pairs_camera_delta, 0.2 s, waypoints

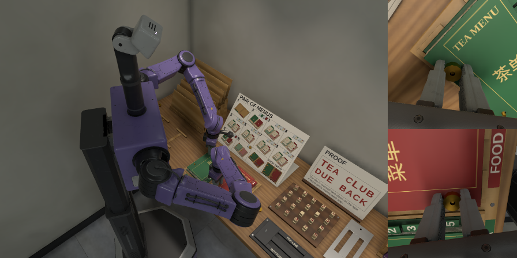R 114 259 1320, 0 70 72, -67 53 -52, 24. L 94 115 1463, 0 70 71, -26 69 -68, 23. Base. Camera 1177, 0 -70 -72

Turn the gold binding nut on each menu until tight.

R: position x=+0 y=+0 z=+0 rotation rx=+0.0 ry=+16.4 rz=+16.8 grip=-8 | L: position x=+0 y=+0 z=+0 rotation rx=+0.0 ry=+16.4 rz=+16.8 grip=-8 | base forward=+0 left=+0 turn_left=+0.0
